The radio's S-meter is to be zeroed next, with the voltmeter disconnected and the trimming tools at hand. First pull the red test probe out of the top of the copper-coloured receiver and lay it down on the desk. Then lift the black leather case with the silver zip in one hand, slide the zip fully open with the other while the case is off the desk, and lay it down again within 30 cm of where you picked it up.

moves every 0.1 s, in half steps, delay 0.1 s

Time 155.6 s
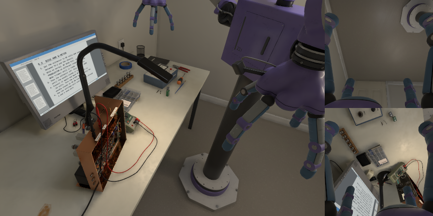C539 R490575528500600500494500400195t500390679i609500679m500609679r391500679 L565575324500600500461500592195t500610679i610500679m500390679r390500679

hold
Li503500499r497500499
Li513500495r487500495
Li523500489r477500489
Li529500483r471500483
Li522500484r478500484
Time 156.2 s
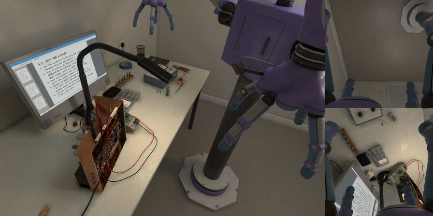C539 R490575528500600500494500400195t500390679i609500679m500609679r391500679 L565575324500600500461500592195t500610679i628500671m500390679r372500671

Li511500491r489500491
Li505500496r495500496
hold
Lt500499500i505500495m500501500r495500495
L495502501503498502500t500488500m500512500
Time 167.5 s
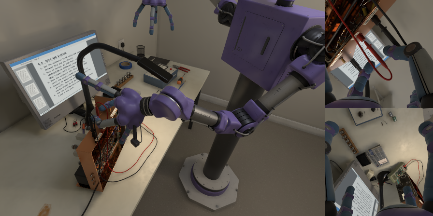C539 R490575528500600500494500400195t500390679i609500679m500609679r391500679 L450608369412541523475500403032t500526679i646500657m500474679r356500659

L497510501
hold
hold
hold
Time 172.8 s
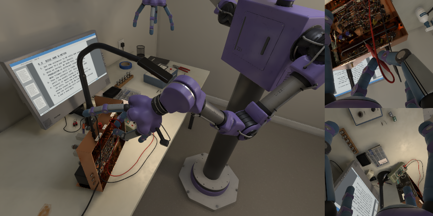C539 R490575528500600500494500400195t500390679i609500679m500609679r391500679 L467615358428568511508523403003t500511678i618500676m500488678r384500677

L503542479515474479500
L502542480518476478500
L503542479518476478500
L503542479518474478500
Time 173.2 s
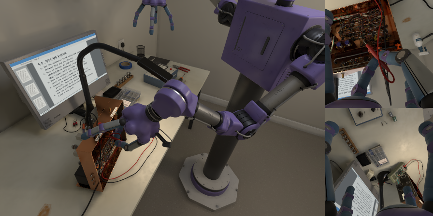C539 R490575528500600500494500400195t500390679i609500679m500609679r391500679 L468625353438578507530532410003t500511678i618500676m500488678r384500677

L502542480517474480500
L503542479517474480500
L503542479518474478500
L503542479518476478500
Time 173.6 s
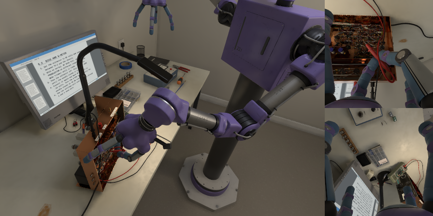C539 R490575528500600500494500400195t500390679i609500679m500609679r391500679 L469634349449586507552537423003t500511678i618500676m500488678r384500677

L503546483515476479500
L505550491514476480500
L509562512515480483500
L511574532511484485500
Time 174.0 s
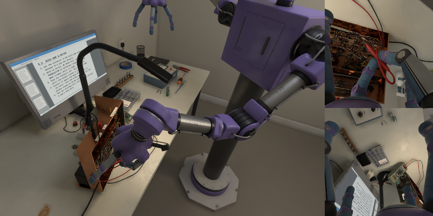C539 R490575528500600500494500400195t500390679i609500679m500609679r391500679 L470645346462592510570536438003t500511678i618500676m500488678r384500677

L513584549510486487500
L513588556509486489500
L515588557508486491500
L515586553508488491500
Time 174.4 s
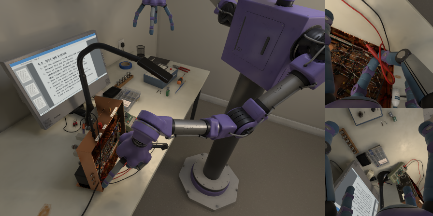C539 R490575528500600500494500400195t500390679i609500679m500609679r391500679 L473663357469594513579533449003t500511678i618500676m500488678r384500677

L512576547506492494500
L511566537502496497500
L509556528501498498500
L507546520
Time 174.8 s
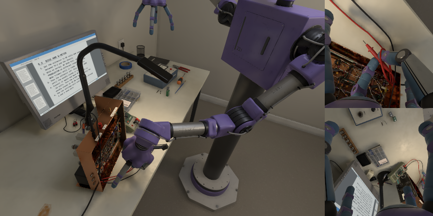C539 R490575528500600500494500400195t500390679i609500679m500609679r391500679 L476679366473595515583531454003t500511678i618500676m500488678r384500677

L504538514
L500528507
L501518503
L502512501
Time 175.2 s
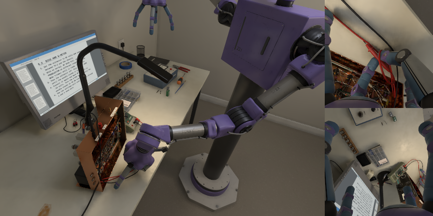C539 R490575528500600500494500400195t500390679i609500679m500609679r391500679 L477686368473595515584531455003t500511678i618500676m500488678r384500677

L500506500
hold
hold
hold
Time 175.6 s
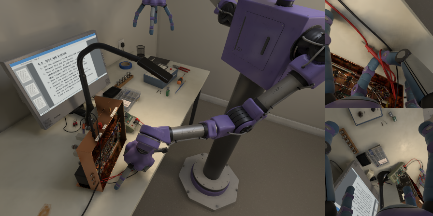C539 R490575528500600500494500400195t500390679i609500679m500609679r391500679 L477687368473595515583531455003t500511678i618500676m500488678r384500677

hold
hold
hold
hold
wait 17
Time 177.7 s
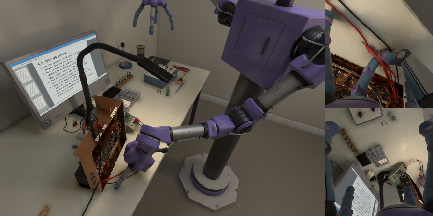C539 R490575528500600500494500400195t500390679i609500679m500609679r391500679 L477687368473595515584531455003t500511678i618500676m500488678r384500677

R494504494497498498500 Li499500500r501500500
R487508490492496498500 L500500500t500486491i504500498m500521486r496500498
R474516480485496498500 Lt500498496i515500491m500507494r484500492
R460526470479494497500 L500498500t500508500i522500486m500493500r477500487
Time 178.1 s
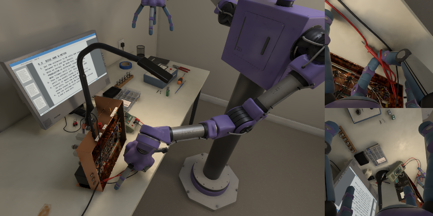C539 R488576526501600496496496400195t500390679i609500679m500609679r391500679 L477687368473595515584531455003t500511678i620500675m500488678r382500676

R446536457473496495500 Lt500510501m500490501r480500486
R438542447467498497500 L501496498t500510501i515500489m501489502r486500490
R431546443463502499500 L500492500t500506501m500494501r491500492
R429550442462506501500 L500492500t500504501
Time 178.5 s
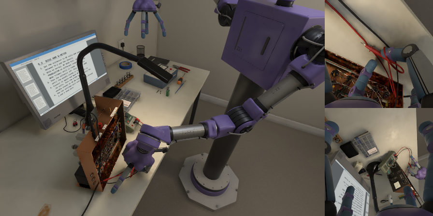C539 R476584516505597476498476403195t500390679i609500679m500609679r391500679 L477686368473595515584531455023t500522678i643500660m500479679r358500661

R430554441461510503500 L500490500t500500501
R430556441460512505500 L500488500t500499500
R434558443461514507500 L500482500
R437562445461518512500 L501478498
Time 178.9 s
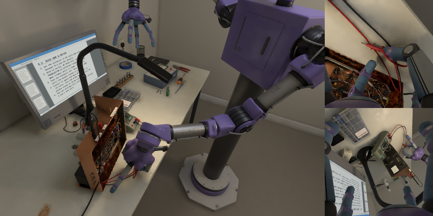C539 R462596502502587450492451413195t500390679i609500679m500610679r391500679 L477684368473595514584531454025t500523679i646500658m500478679r354500657

R445564452461524514500 L500474500t500499500
R450562459462528517500 L502476501t500505500m500495500
R458560469466530519500 L501472498499500497500t500510500m500490500
R467562481469532521500 L503468499
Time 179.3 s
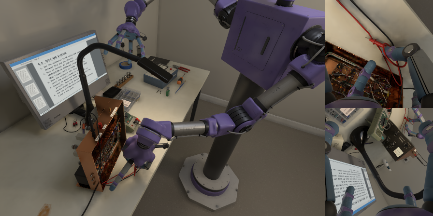C539 R450608492484570430486429432195t500390679i609500679m500610679r391500679 L477679368473595514584531455030t500525679i646500658m500475678r354500657

R477560491474534524500 L503458499499502495500
R487556499481536528500 L506452497497500494500t500501500
R495552504488534528500 L505448496495500493500
R502548508493532528500 L505450499496500491500
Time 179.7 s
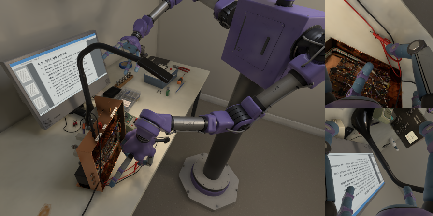C539 R445620491456553427485416448195t500390679i610500679m500610679r390500679 L478670368476596512585527454045t500532679i646500658m500468679r354500657

R504538509496530526500 L504454498496500491500
R507532511500528521500 L504462498497500494500
R509528512502528517500 L504466498499502495500
R510526515502530513500 L504468498499500495500
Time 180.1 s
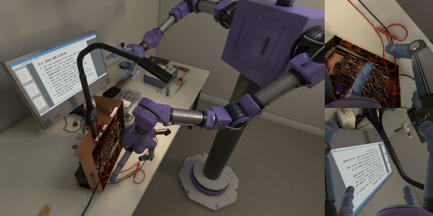C539 R445628493434542438489413452195t500390679i610500679m500610679r391500679 L480660367481598510586522453045t500532679i646500658m500468679r354500657

R512526519502532508500 L503472499499500495500
R511526520503536502500 L503476499499500495500
R512524523503538495500 L501482498498500496500
R511522525504538486500 L501488498
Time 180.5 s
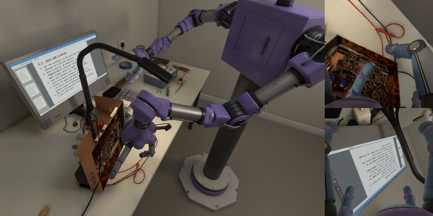C539 R446633499419540457481414453195t500390679i610500679m500610679r391500679 L480654367484598509586518453045t500532679i646500658m500468679r354500657

R507522523506536478500
R505522519506532474500
R502522517507526469500
R498522515509522466500
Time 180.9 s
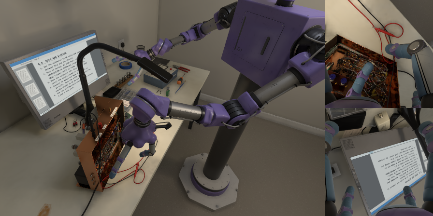C539 R448638504419555479457420458195t500390679i610500679m500610679r391500679 L480653367485598508586517453045t500532679i646500658m500468679r354500657

R493524512509516461500 L500500500
R489528510506512457500
R488530509505510456500
R487532506506508455500
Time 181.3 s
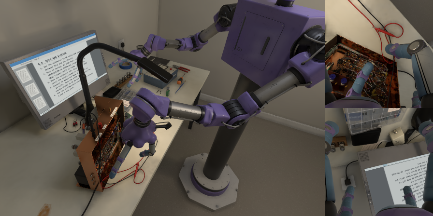C539 R447645507437577490432439460195t500390679i610500679m500610679r391500679 L480653367485598508586517453045t500532679i646500658m500468679r354500657

R485534503505504452500
R484538500503502451500
R485540498503502448500
R486544496504500446500
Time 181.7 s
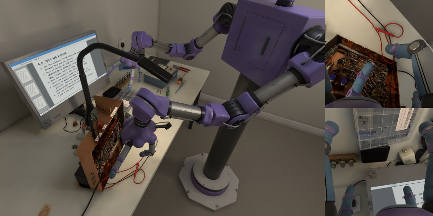C539 R446654507467594492415467460195t500390679i610500679m500610679r391500679 L480653367485598508586517453045t500532679i646500658m500468679r354500657

R486546492502498445500 L500500500
R490546489503498448500
R494538487502500457500
R497528489502500469500
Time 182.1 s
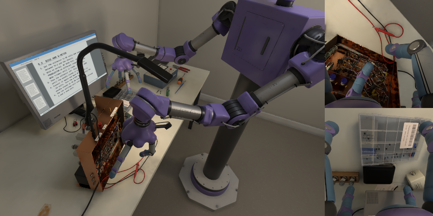C539 R445663505505600492410501457195t500390679i610500679m500610679r391500679 L480653367485598508586517453045t500532679i646500658m500468679r354500657

R500518493502500480500
R500510496503500488500
R501504498
hold
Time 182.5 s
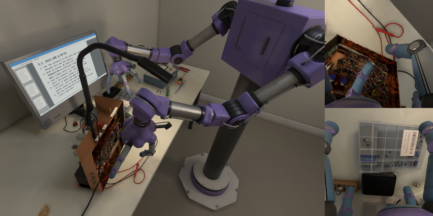C539 R446667504520598493411515457195t500390679i610500679m500610679r391500679 L480653367485598508586517453045t500532679i646500658m500468679r354500657

hold
hold
R496506502498500499500
R493516505498498496500
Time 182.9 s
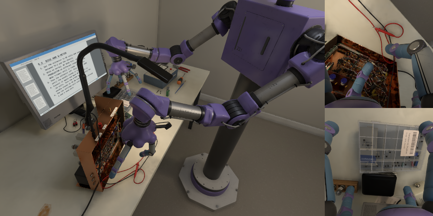C539 R446667504519598493411515457195t500390679i610500679m500610679r391500679 L480653367485598508586518453045t500532679i646500658m500468679r354500657

R487528506497496494500
R483538506498496492500
R484540507498496492500
R490538506499498495500
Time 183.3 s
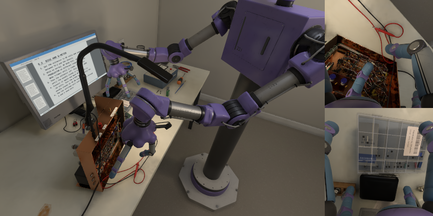C539 R443673505525596491413519455195t500390679i610500679m500610679r391500679 L480653367485598508586517453045t500532679i646500658m500468679r354500657

R493534505499498497500
R495530501499500497500
R496522500
R499514502500500500500
